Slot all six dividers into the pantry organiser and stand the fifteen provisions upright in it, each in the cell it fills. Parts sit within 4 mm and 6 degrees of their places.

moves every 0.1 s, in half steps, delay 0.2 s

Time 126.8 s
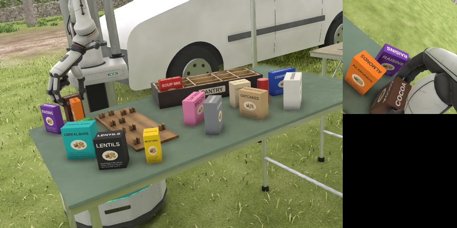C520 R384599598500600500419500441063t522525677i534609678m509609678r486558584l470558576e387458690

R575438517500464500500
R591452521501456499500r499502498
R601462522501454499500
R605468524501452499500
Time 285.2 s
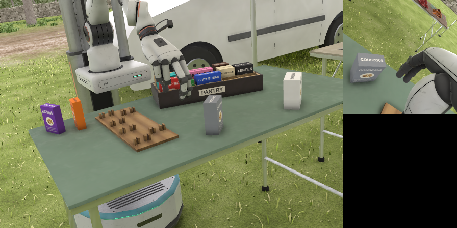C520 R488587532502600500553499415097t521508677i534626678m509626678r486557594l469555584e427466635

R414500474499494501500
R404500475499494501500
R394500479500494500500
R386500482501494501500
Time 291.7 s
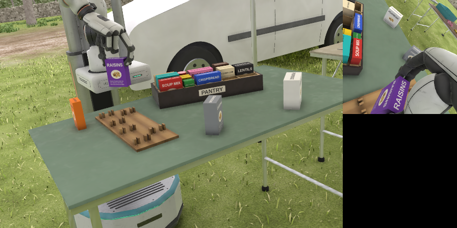C520 R445566587498600501594502467077t522518677i533615678m509616678r486560580l469559573e408458686

R626496537500486494500
R626496540500486494500
R623496540500486494500
R623496543499486493500
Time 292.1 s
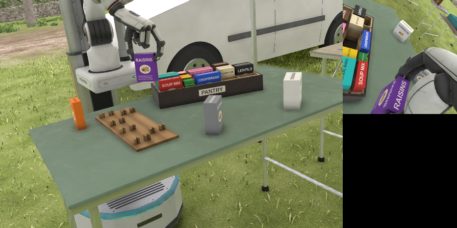C520 R473565595498600501597502477077t522518677i533615678m509616678r486560580l469559573e404457682

R625496544500486494500
R625496544499486496500
R622498544499486496500
R620498546500484494500
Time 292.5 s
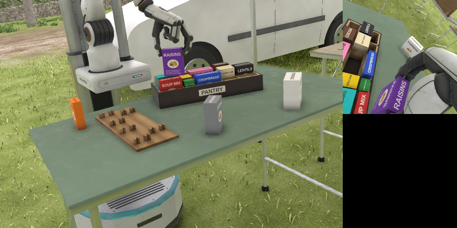C520 R500565604498600500599503488077t522518677i533615678m509616678r486560580l469559573e408456673

R622498547502484493500
R622498547500486494500
R620500546500486494500
R622500544500484494500
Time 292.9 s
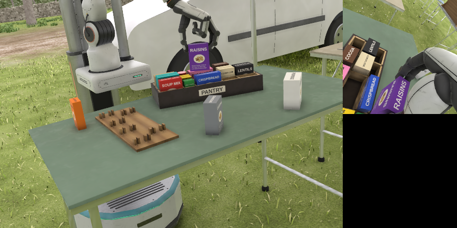C520 R527566614498600500600502500077t522518677i533615678m509616678r486560580l469559573e421457663

R623500546502484496500
R620500546502484496500
R612504542500484494500
R598510536500486494500
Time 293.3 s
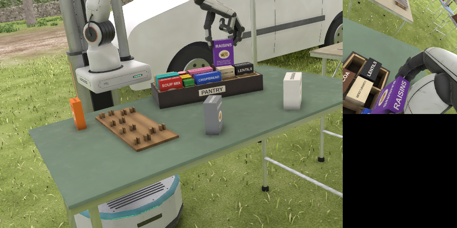C520 R554566624497600500599502511077t522518677i533615678m509616678r486560580l469559573e440463657

R569512526502492496500
R536514515502496496500
R513506505500498494500
hold
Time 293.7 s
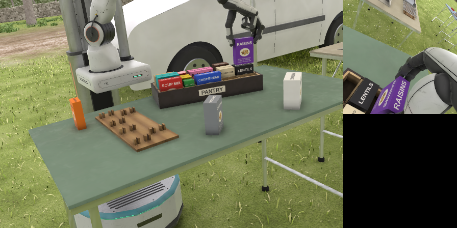C520 R572569631498600500598502520077t522518677i533615678m509616678r486560580l469559573e452469655

hold
R499498501
hold
hold
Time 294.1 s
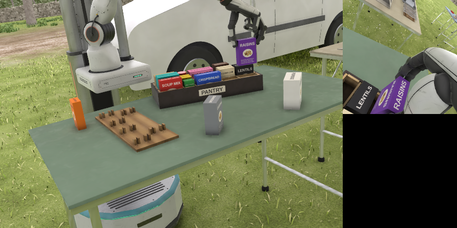C520 R573570631500600500598500521077t522517677i533615678m509616678r486560580l469559573e452469655

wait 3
R499498501
R499500501
R499510499
R497520497
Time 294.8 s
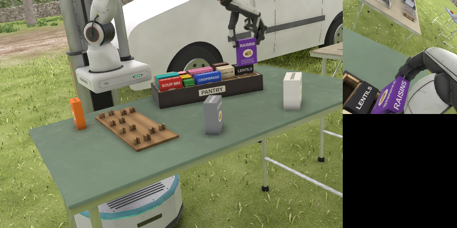C520 R573570631500600500598500521077t522518677i533615678m509616678r486560580l469559573e452469655

R499534499
R497538500500500500500
R497538500
R497530500
